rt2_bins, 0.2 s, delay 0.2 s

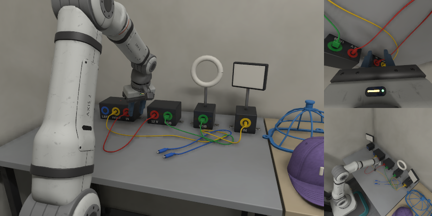R 603 150 93, 24 33 -91, -81 59 0, 34. Base. Camera -197 -316 417, 87 38 -32, 40 -92 -2

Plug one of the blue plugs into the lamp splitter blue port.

0 119 106 127 129 128 179 176 128 128 128
